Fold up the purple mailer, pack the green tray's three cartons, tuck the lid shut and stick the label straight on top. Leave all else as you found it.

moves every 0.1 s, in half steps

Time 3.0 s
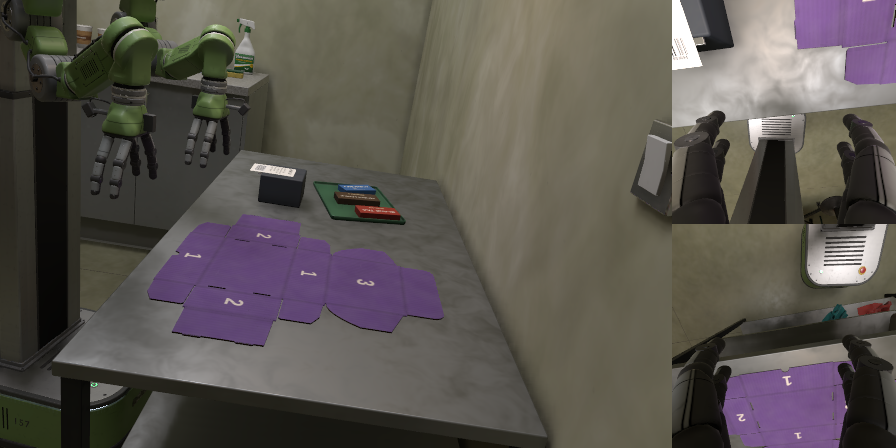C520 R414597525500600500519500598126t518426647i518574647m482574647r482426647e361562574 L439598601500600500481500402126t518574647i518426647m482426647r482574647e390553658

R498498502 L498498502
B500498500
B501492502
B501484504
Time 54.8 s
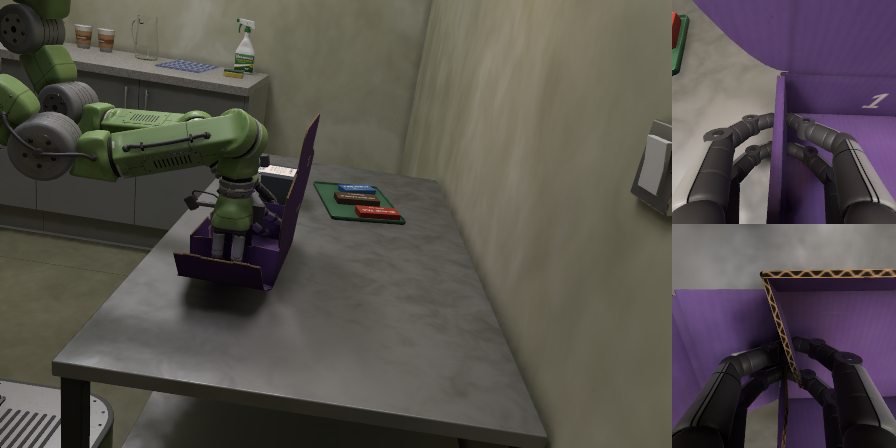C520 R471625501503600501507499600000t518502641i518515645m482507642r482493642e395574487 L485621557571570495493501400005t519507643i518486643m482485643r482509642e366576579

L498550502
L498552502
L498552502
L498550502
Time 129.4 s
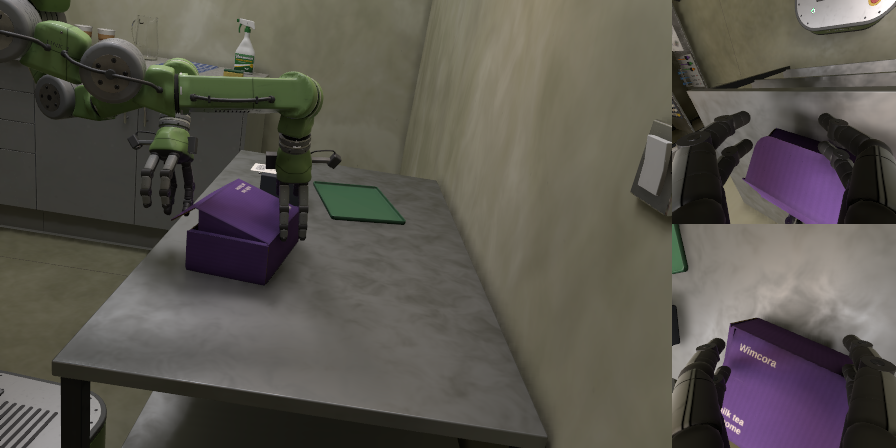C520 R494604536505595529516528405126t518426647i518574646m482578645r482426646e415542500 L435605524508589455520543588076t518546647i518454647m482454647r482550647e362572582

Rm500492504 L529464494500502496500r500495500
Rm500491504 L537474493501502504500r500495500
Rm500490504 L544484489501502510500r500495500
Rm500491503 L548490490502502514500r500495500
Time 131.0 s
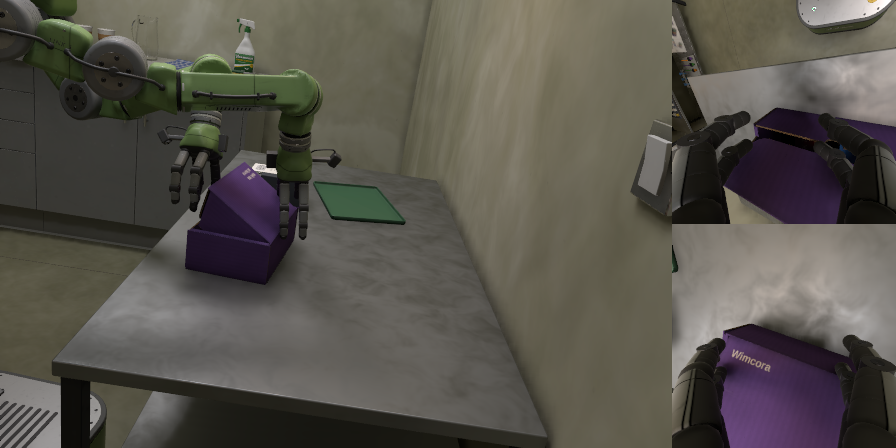C520 R494605536506597523515522404126t518426647i518574646m482571648r482421645e416541502 L448602523503589455519544588076t518546647i518454647m482454647r482545646e377569577

R493520505486502498500m500501499r500506502 L496500500498500482500
R492522503484502498500m500502499r500508503 L494502501497500479500
R492520503484502498500m500503499r500510504 L492502501496502481500r500501500
R494518503488502501500r500511505 L490500503498502486500
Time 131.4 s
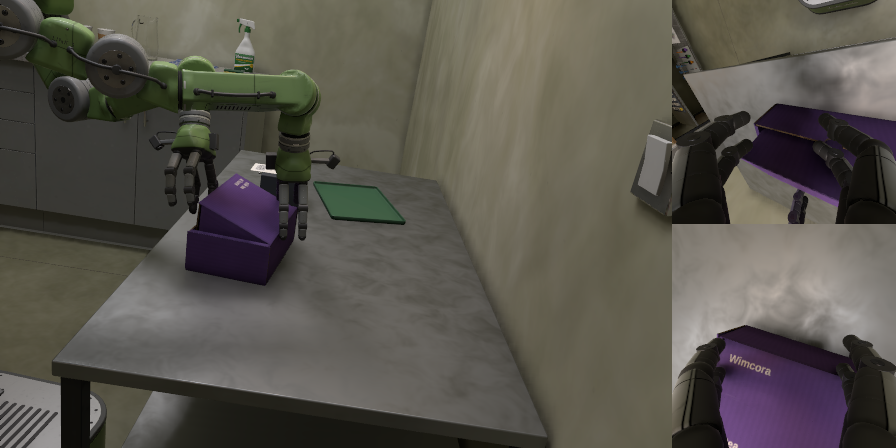C520 R494607537507598517514516402126t518426647i518574646m482572647r482421644e416540505 L446603523514587453525543587076t518546647i518454647m482454647r482544647e370571579

R494516501490502501500m500502499r500512505 L486496502
R494516501490502499500m500502500r500513506 L478494501
R496514500490502497500r500513505 L465492504500500498500r500501499
R496510498492502499500r500513505 L461492505
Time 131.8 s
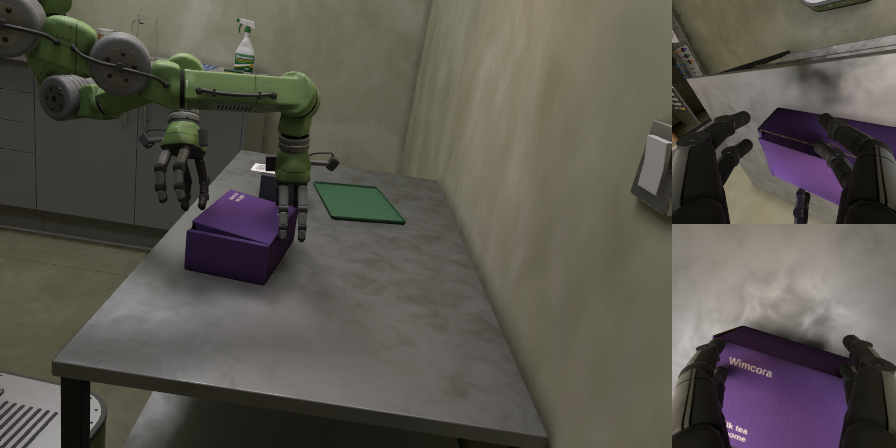C520 R494608537506599513514512402126t518426647i518574646m482576646r482423646e416540506 L441601524516587453526542587076t518546647i518454647m482454647r482545647e365572581

R496508498494502499500r500513505 L475494503
R496508498r500514505 Lr500501500
Rm500498501 L498500498
Rr500514505
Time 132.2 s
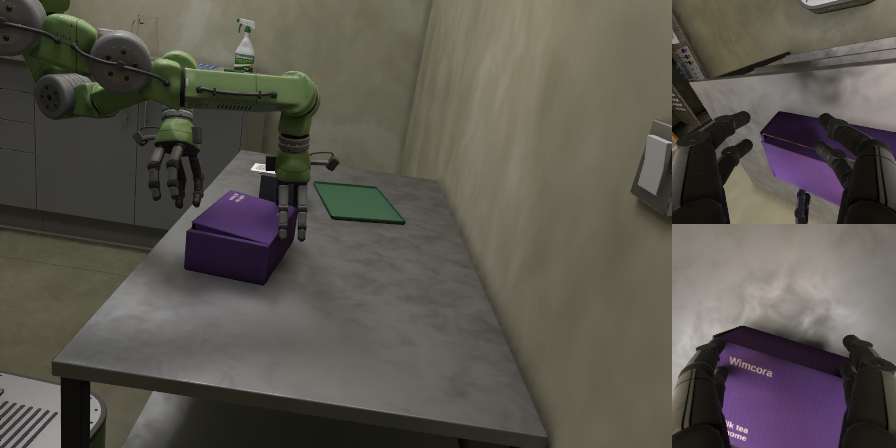C520 R494608537506599513514512402126t518426647i518574646m482576646r482423646e416539507 L439601524516587453526542587076t518546647i518454647m482454647r482546646e362572582

R496502498t500504499i500495500m500494500r500511502 L499498506502502498500t500497500i500504500m500503500r500495500
R498484498t500510500i500489500m500489500r500514501 L502490529509508493500t500491500i500509500m500509500r500490500
R492464497494502497500t500511500i500487500m500487500r500514501 L503482555518514488500t500489500i500512500m500511500r500488500
R473452493492506497500t500510500i500488500m500488500r500512500 L506474579524520483500t500489500i500512500m500512500r500488500
